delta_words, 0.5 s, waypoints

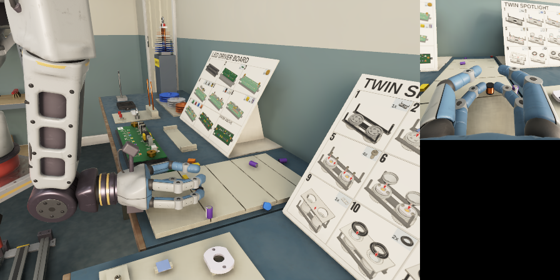R -29 282 483, 97 6 25, 25 -5 -97, 28, tips 18 -22 146, 18 22 146, -18 14 147, -18 -14 148. Base. Camera 339, 0 37 93, 100 0 0

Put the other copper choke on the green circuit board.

R right 1 down 7 away 1 open 1t500500500i500500500m500490497r500510496
